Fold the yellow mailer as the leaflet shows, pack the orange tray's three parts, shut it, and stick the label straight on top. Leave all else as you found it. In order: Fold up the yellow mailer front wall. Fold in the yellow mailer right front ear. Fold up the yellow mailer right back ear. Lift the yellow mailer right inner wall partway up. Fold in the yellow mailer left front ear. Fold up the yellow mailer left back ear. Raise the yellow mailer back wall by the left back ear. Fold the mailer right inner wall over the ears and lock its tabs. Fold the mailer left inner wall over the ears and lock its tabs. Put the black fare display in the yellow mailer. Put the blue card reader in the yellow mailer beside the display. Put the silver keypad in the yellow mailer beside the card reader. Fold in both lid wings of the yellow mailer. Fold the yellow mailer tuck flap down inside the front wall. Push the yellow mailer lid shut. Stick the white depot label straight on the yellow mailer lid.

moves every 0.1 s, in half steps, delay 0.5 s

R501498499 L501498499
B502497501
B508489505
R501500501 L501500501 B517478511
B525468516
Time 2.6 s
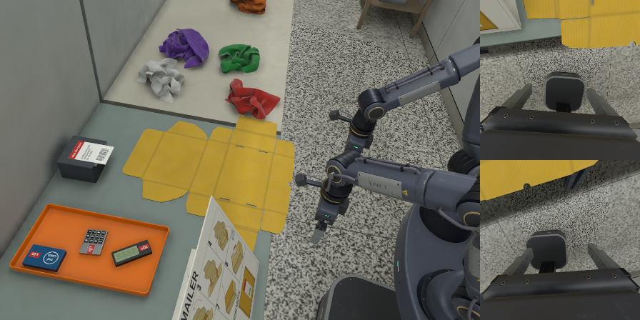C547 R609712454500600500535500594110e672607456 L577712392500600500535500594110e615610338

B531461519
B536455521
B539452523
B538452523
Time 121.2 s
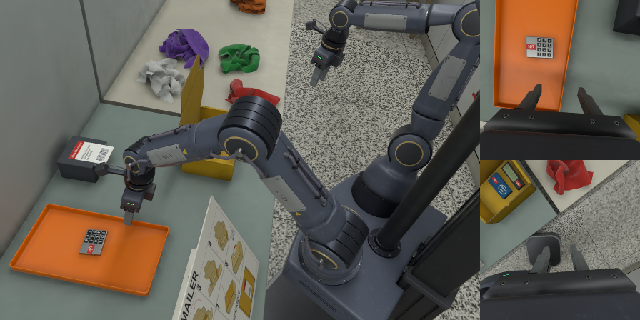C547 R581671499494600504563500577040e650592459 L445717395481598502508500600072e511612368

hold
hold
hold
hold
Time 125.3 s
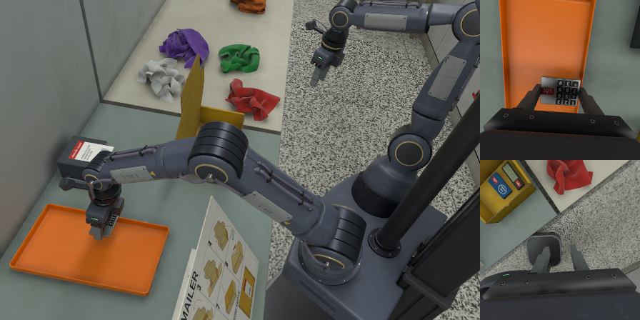C547 R581671499495600504563500577040e650592459 L438722392486599503521500598074e507617366

L595484553499532499500
L595482553501532499500
L595482553501532499500
L592484556500536500500
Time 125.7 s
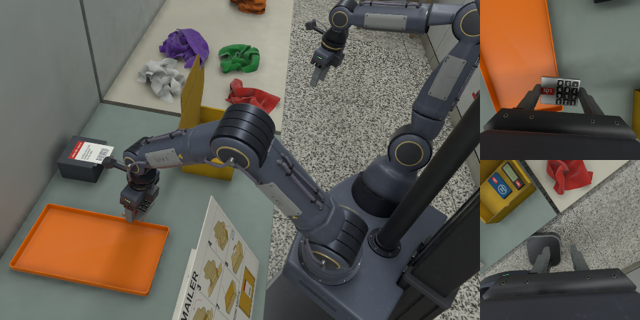C547 R581671499495600504563500577040e650592459 L459718404487599506544500590074e516607366

L581486558500536500500
L567488564500538500500
L550492563500538500500
L537496564500538500500
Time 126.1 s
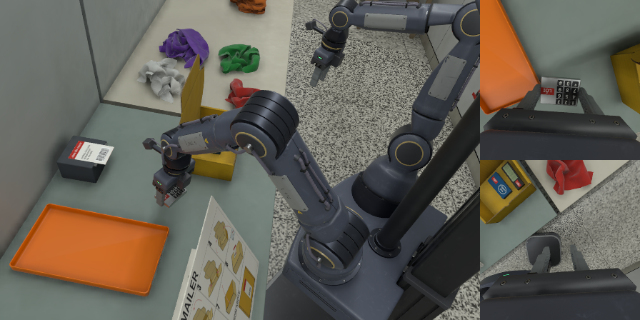C547 R581671499495600504563500577040e650592459 L480715416489599509565500576074e524602367

L526498564501538499500
L516498565501538499500
L510498565500536500500
L507500565500538500500
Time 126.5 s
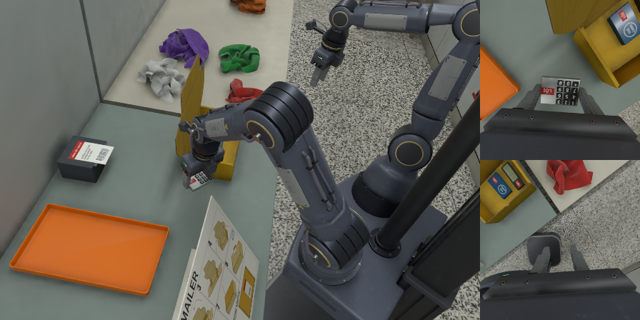C547 R581671499495600504563500577040e650592459 L496712429492599511583501556074e526601372

L506500564500538500500
L503500564501538501500
L503500564501536501500
L503500558500534500500
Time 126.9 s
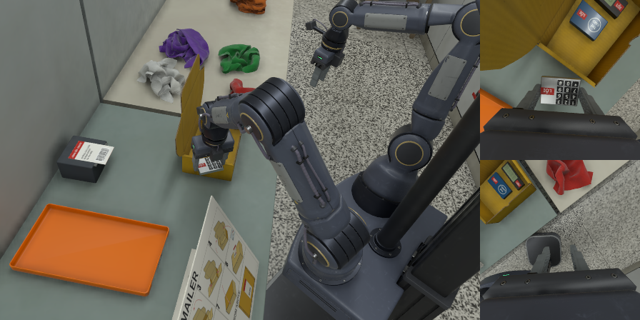C547 R581671499495600504563500577040e650592459 L500712443496599513595500530074e523605379

L503500550500530500500
L502500528501518501500
hold
hold
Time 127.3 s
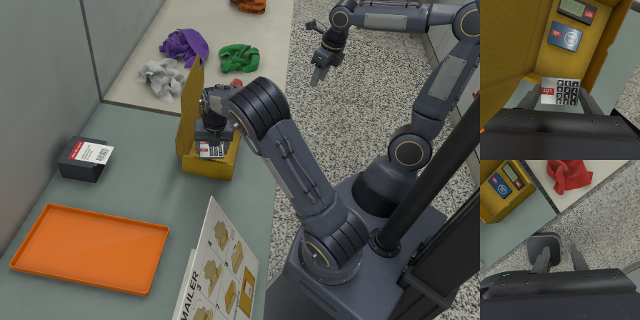C547 R581671499495600504563500577040e650592459 L501713457499599514600500502074e519612387

hold
hold
hold
L500498497
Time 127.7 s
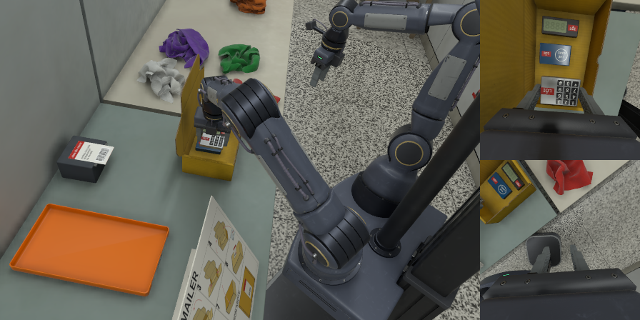C547 R581671499495600504563500577040e650592459 L502713466502599514599501484074e517616392

hold
L500498497
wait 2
L500534497
L500572497
L500594497
L500588500
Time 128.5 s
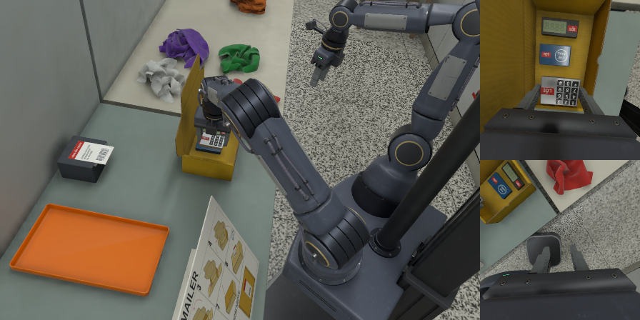C547 R581671499495600504563500577040e650592459 L502713466502599514599501484074e517616392

L501574499
L501550499
L500524497
hold
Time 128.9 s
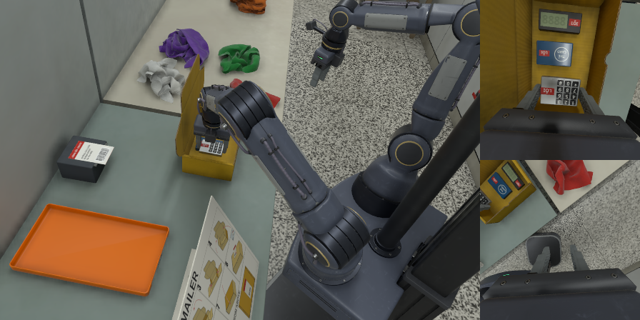C547 R581671499495600504563500577040e650592459 L501726466502599514599500484074e515621396

hold
hold
R501498499500500500494 L501498499500500500510
hold
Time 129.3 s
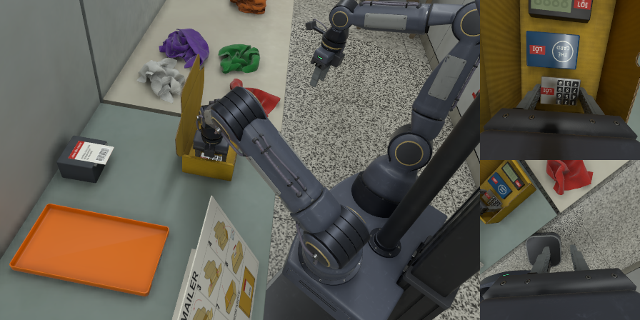C547 R581671499495600504563500577040e650592459 L501738466502599514599501484074e512628401

hold
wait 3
L501480499
L501448499
R493502501501492501500 L503418497
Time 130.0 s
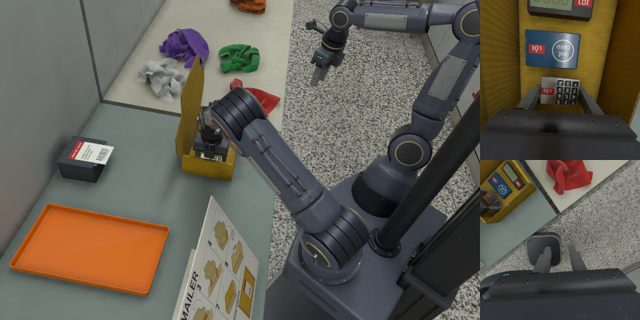C547 R581671499495600504563500577034e650592459 L501739466502599514599501484082e512628401

R479508509500476503500 L503402497
R467512518500466506500 L504408493499494499500e513462465
R464514521500462506500 L505426482497484497500
R464514518500462506500 L503446472494474497500
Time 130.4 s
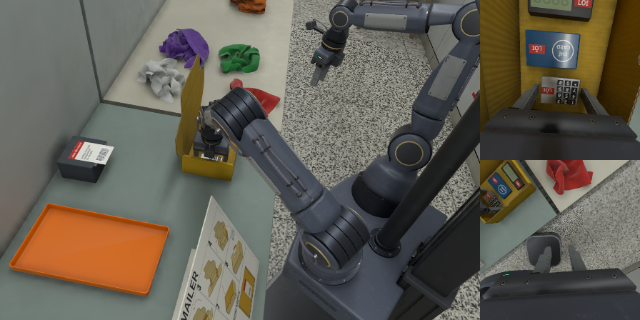C547 R581671499495600504563500577034e650592459 L501736466502599514599501484084e513625399

R466512516500462506500 L503464466493468496500
R464512518500462508500 L503478466493466496500
R464514521500462508500 L504482463492466497500
R466514519500462506500 L505482465492466497500
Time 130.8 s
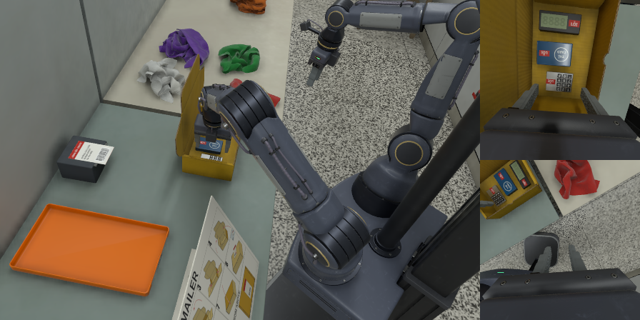C547 R575673502491600503548502588034e645593463 L502716465502599513599500488084e517616391

R467512518500462506500 L503480466493466498500
R466512516500462506500 L505480465493466496500
R464514518501462507500 L504480463493464496500
R466514516501464507500 L504482463492466497500
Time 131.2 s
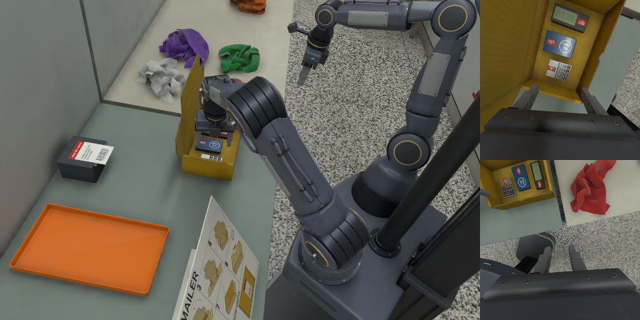C547 R567676507486599499520504598034e638595468 L502709458502600509599497512084e521610387

R470510515500466506500 L505480465492466497500
R480506511499476504500 L505478465493466496500
R491502503500490503500 L505480465494466497500
R499500499 L506480463492464497500
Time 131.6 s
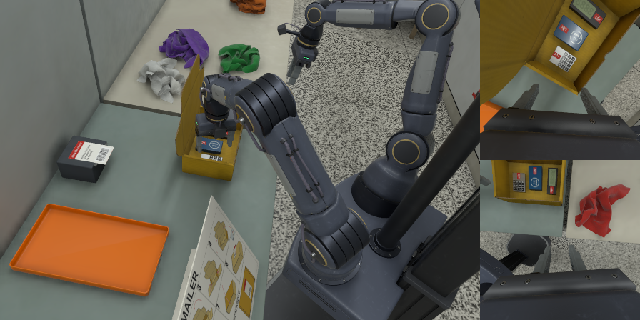C547 R560679511483598494491505600034e632598475 L503705451502600504593496537084e524606384

L505480465492466497500
L503480466494468497500
L503482469494470497500
L503488477494478497500
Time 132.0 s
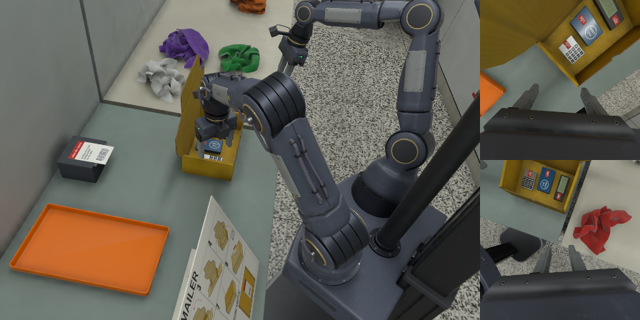C547 R554682514481598490471505595034e628601479 L504701443505600499580497560084e527603380

L503494489
hold
L501498499500500500500
hold
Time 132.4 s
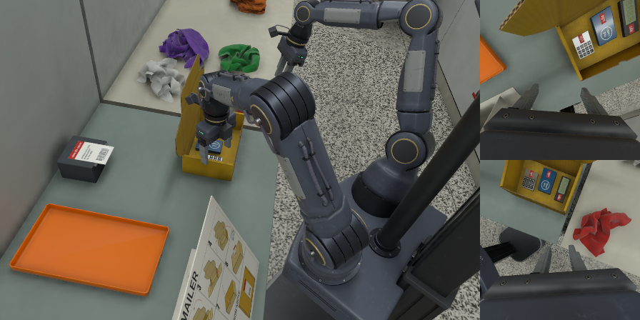C547 R554682514481598490470504595034e628601479 L505697436507600496562499578084e530600376

B500497503
B501490510
L501500499 B503479522
B505467534
B507458543
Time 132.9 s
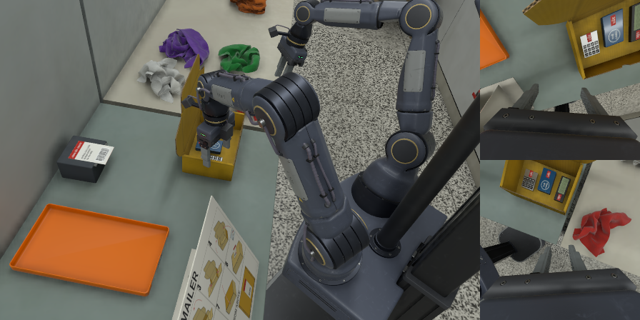C547 R554682514481598490470504595034e628601479 L505696434509599494556500583084e530600376

B508450552
B509443559
B511438565
B512436567
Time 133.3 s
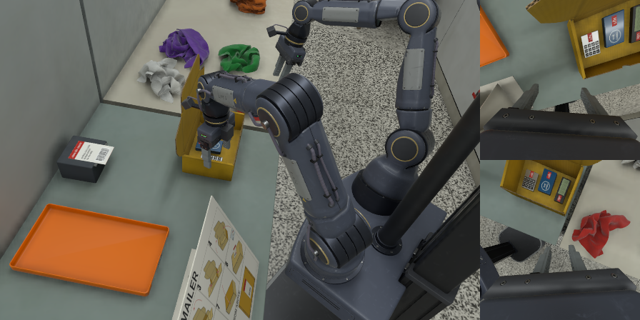C547 R551681516482598489466504594034e627601487 L506696434509599495552500585084e535600378

B512434569
B511437567
B511438565
B510443560
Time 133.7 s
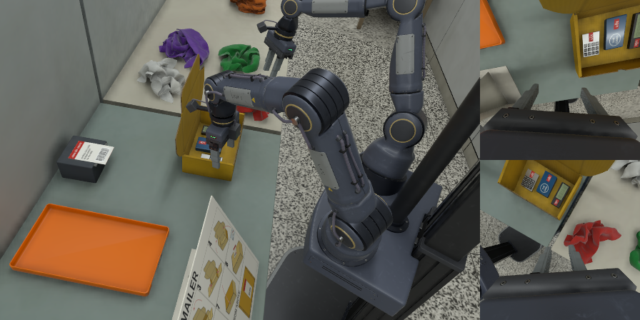C547 R543682524484598486451504587034e622601508 L511696435510599496538500593084e550600385

B508450552
B506458544
B505468534
B503480521
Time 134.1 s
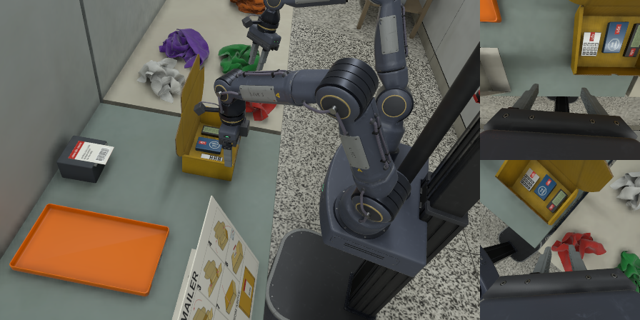C547 R529682531487598483433504574034e610601531 L518696438510599498516500599084e566600396

B501491510
hold
hold
hold
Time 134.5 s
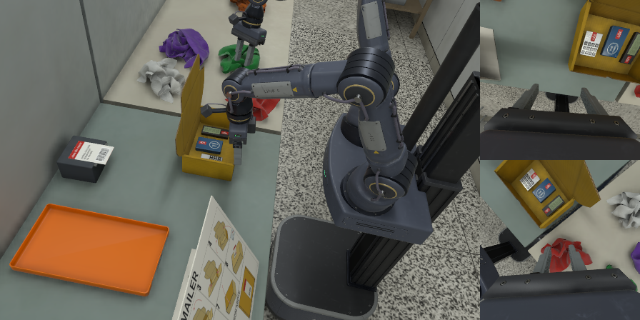C547 R520682535489598481424504565034e601601545 L522696441511599500503500600084e575600405

hold
R480498497499488501496 L487486498504486496460
R456498492497476503500 L473472495506472492460
R444500490496472501500 L468468495509466489460
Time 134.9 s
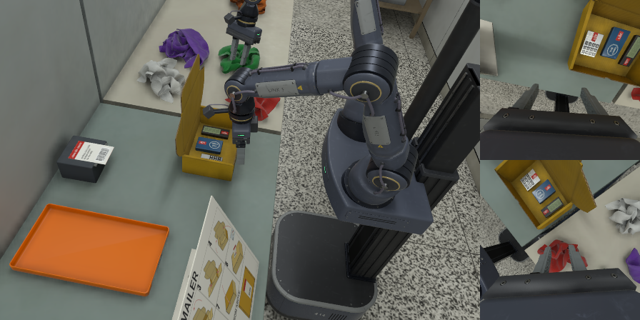C547 R518682534490598481422504563034e599601547 L522696441511599500501500600084e576600406

R445498492496472501500 L468468498509466489460
R446496493497470503500 L468466495509466489464
R448496492497472503500 L469468497509466489500
R445496492497472503500 L466468497507466490500
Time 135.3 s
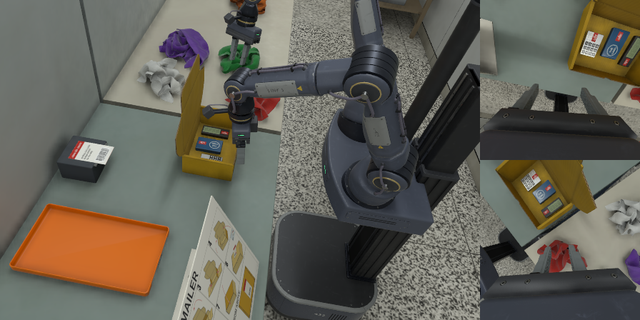C547 R514681534491597479417504556033e595604547 L519693440513599503491498600080e574600406

R445496492497472503500 L465470498507466490500
R449498493497472503500 L465474498509466489500
R458498494499476501500 L465478495509464489500
R476498495499488501500 L465482495509466489500
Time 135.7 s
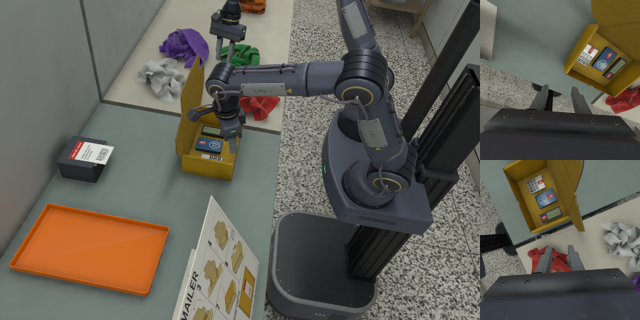C547 R503681533494597476408504539030e582613547 L513687440519597513468494595044e570603406

L463484496509466489500
R503498500 L462490498507466490500
L462494498507466490500
L460502496507466490500
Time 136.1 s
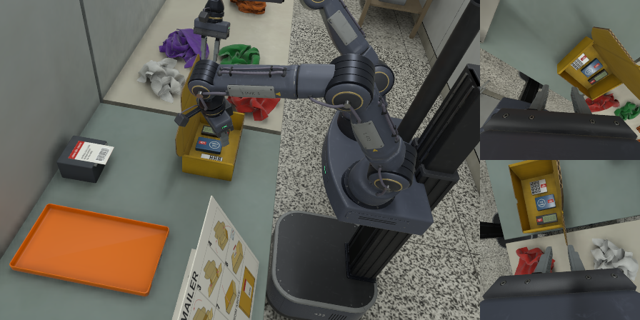C547 R491681531499596473402504519030e569625543 L504681439522595524445492583034e565607406

L458506496509466489500
L458510496510466490500
L456514495509464492500
L456516495507466490500
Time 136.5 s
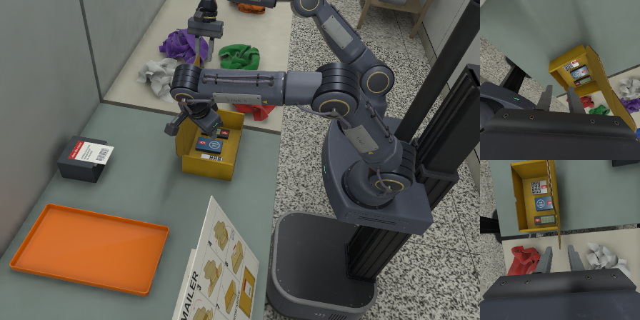C547 R489681531499596472401503516030e568626542 L496679439522591535424494565030e559613406

L456516495507466490500
L459514498507468490500
L466512497507474493500
L482508498504484496500
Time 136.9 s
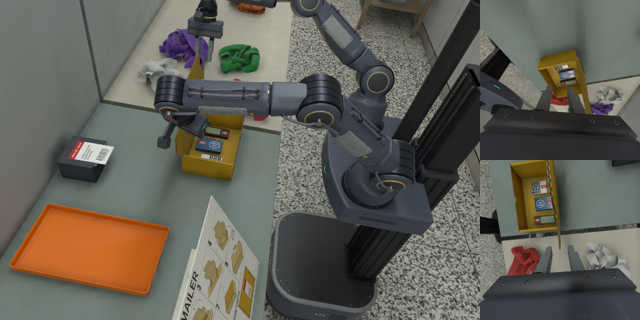C547 R489681531499596472401503516030e568626542 L486680438519587546410497543030e552621405

hold
hold
hold
L503498500
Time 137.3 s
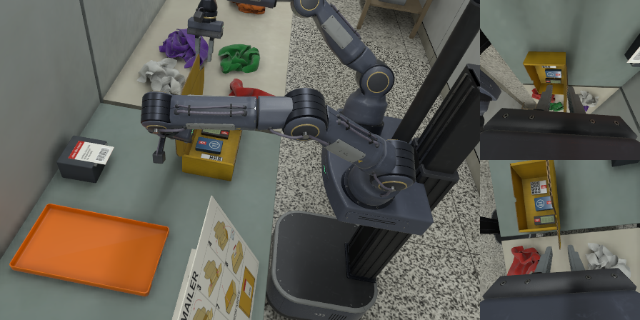C547 R489681531499596472401503516030e568626543 L476684437513583555402503520030e547630404

hold
R504514496501498501496 L504508507500500500496
R504544487500498503500 L508522517500500503500
R506560483500500506500 L511534526
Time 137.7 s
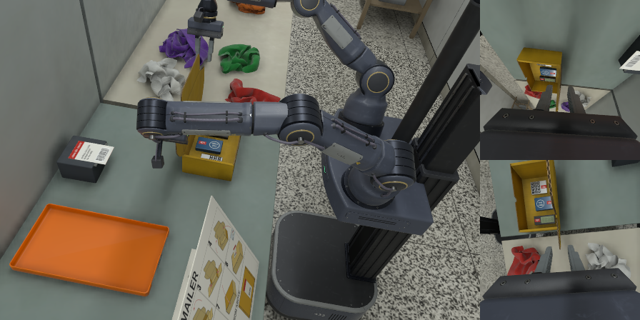C547 R489681531499596472401503516030e568626543 L475685437512582556401503515030e547630404

R506562483 L511540528501500504500
R504542487501500504500 L511538526
R503522492 L508532523500500503500
L507520516500500503500
hold
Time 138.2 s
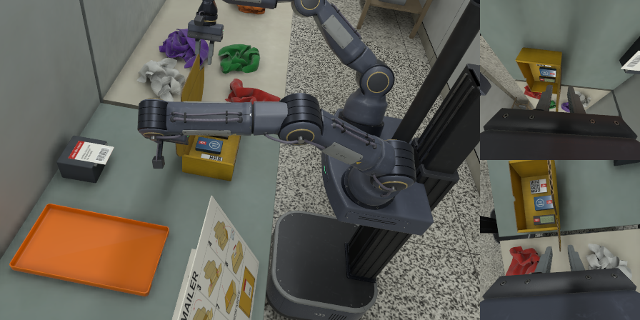C547 R489687529498596472401502515030e569625544 L475688439511582556401502515026e547629405

L504498501
hold
hold
hold
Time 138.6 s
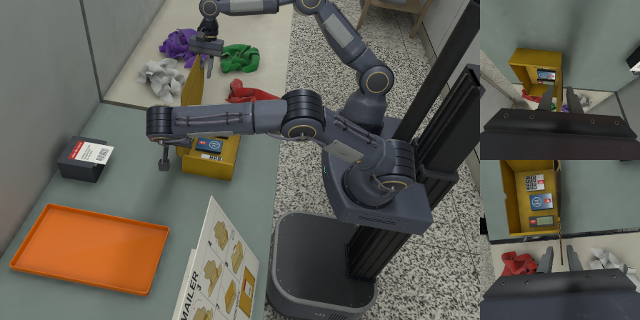C547 R489695527496596473401500515026e570625544 L477696445509582557401501516026e548628406

R503498500500500500474 L501498499500500500474
hold
L503500500
hold
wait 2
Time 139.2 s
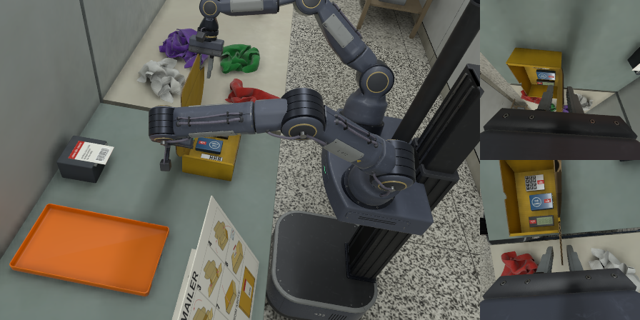C547 R489695527496596473401500515026e570625544 L477696445509582557401500516026e548628406

R503500500500504500500 L503498500500496500500
R507500499500518500500 L510498499500484500500
R514500497500532500500 L516498499500470500500
R518500496500538500500 L520498500501462501500
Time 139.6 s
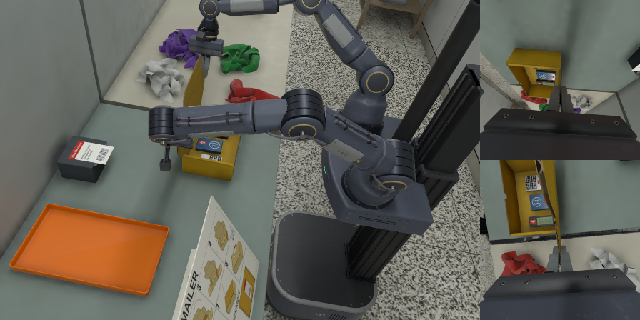C547 R490695527496596473401500515002e570625544 L477697445509582557401500516002e548628406

R519500493500540500500 L520498500500460500500
R519500493500540500500 L520498503500460500500
R517500492500540500500 L518498505500460500500
R514500492500538500500 L518498505500462500500
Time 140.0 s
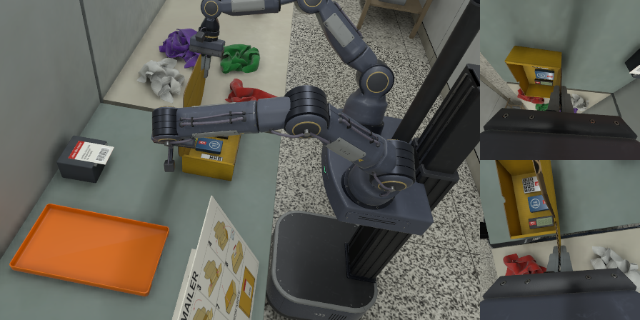C547 R491695527493596474404500527002e572622545 L478697445502582557400500504002e551622404

R513500490500538500500 L518498507500462500500
R513500490500540500500 L517498509500462500500
R513500488500540500500 L517498509500462500500
R513498488501540499500 L515498510500462500500
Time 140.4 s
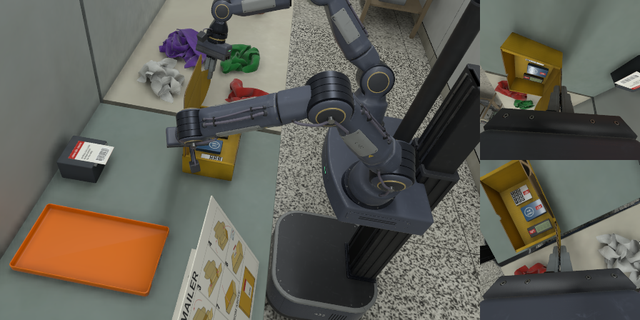C547 R495695525484596477418500557002e578615544 L483697446483582555404500471002e560612403

R512500486500538500500 L517496512500462500500
R512500486500538500500 L517498512501462501500
R513500485500538503500 L517498512500462503500
R513502485501538504500 L515500513501464504500
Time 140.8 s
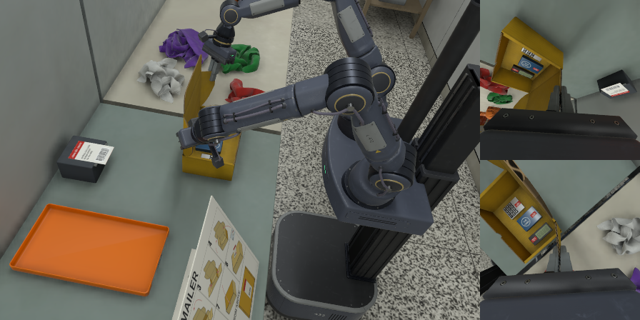C547 R497695523478596482435500576002e582610541 L486697447469582549415500447002e568605405

R513502485500538506500 L515500513503464506500
R513504485500536508500 L517502514503466509500
R514504483500534511500 L518504513504466510500
R516506482500534514500 L520506515505466514500
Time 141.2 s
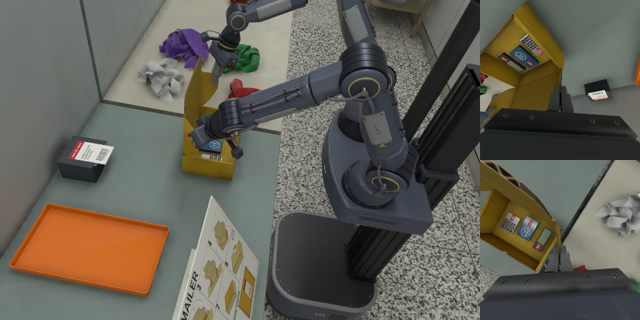C547 R499695520473596489460499591002e586605535 L489697449456581538434499425002e575600412

R517508483498532518500 L520508512507468516500
R519512485498528521500 L521512510508474520500
R522516485500526525500 L524516508509476524500
R522520485499522528500 L524518505509480527500e465518492
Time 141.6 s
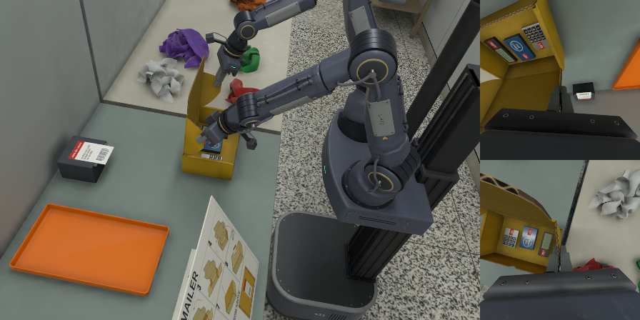C547 R501696516465594497486498599002e589601528 L492698452442577526457498410002e580597421

R523524486499518531500 L523520503509482530500e456528509
R524526488501514533500 L521524505509486533500e440542510
R524530491502510534500 L521526502509490536500e425558508
R523532492504506535500 L518528499508496537500e418570513
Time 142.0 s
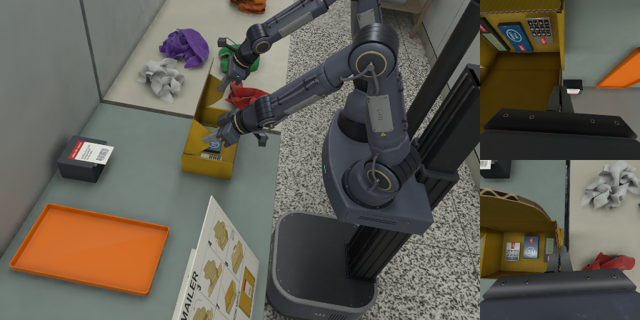C547 R505698513450586506509498600002e594597516 L496700454426566515478498402002e579598422

R520532495505502534500 L516528499506500535500e418582518
R517532497508500534500e474600381 L513530499505502537500e419596520
R514532500508498534500 L511530500504502535500e425606520
R513532499508498534500 L511530500504502535500e432614516
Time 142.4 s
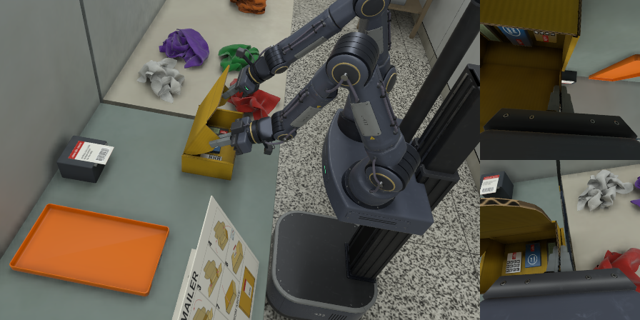C547 R510703511430571512519503598002e596601487 L501705455411544511489502401002e566606423

R510528499508498531500 L508526500502502531500e448604506
R506518500505500520500 L507516499501500521500e469568502
hold
hold
